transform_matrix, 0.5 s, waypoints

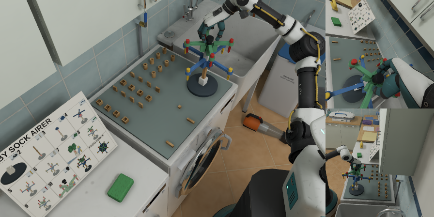R 382 -615 1163, -1 0 -100, 98 19 -1, 41, tips 15 19 124, 24 75 125, 6 76 125, -9 40 61, -21 39 54. Base. Camera 463 367 1901, 8 -61 -79, -99 -13 0
matrix: -0.191 0.982 -0.008 0.382 0.982 0.191 0.003 -0.615 0.004 -0.008 -1.000 1.163; gripper: 0.041; thumb: 0.015 0.019 0.124; index: 0.024 0.075 0.125; middle: 0.006 0.076 0.125; ring: -0.009 0.040 0.061; little: -0.021 0.039 0.054
base: 0.000 0.000 0.000

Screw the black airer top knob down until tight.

matrix: -0.603 0.798 -0.003 0.386 0.798 0.603 0.002 -0.615 0.003 -0.002 -1.000 1.165; gripper: 0.042; thumb: 0.016 0.019 0.124; ring: -0.009 0.039 0.064; little: -0.021 0.038 0.058
